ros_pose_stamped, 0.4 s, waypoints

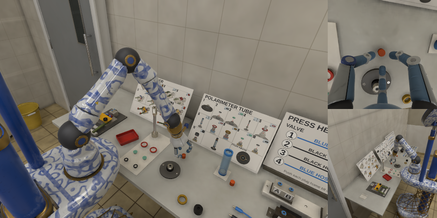R 477 -230 858, 27 -13 -95, -43 -90 0, 38, tips 0 -27 147, 23 13 147, -23 14 147. Base. Camera -168 -576 1631, 66 49 -57, 61 -79 2
pose: {position: {x: 0.4775, y: -0.2304, z: 0.8584}, orientation: {x: 0.964, y: -0.216, z: 0.150, w: 0.035}}
gripper: {position: 0.0376}
thumb: {thumb_x: 0.0000, thumb_y: -0.0270, thumb_z: 0.1466}
index: {index_x: 0.0229, index_y: 0.0133, index_z: 0.1468}
middle: {middle_x: -0.0234, middle_y: 0.0136, middle_z: 0.1468}
base: {forward: 0.0000, left: 0.0000, turn_left: 0.000}

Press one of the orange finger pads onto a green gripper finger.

pose: {position: {x: 0.4882, y: -0.2316, z: 0.8235}, orientation: {x: 0.964, y: -0.215, z: 0.150, w: 0.035}}
gripper: {position: 0.0381}
thumb: {thumb_x: 0.0000, thumb_y: -0.0273, thumb_z: 0.1469}
index: {index_x: 0.0232, index_y: 0.0135, index_z: 0.1469}
middle: {middle_x: -0.0236, middle_y: 0.0138, middle_z: 0.1469}
base: {forward: 0.0000, left: -0.0002, turn_left: 0.000}
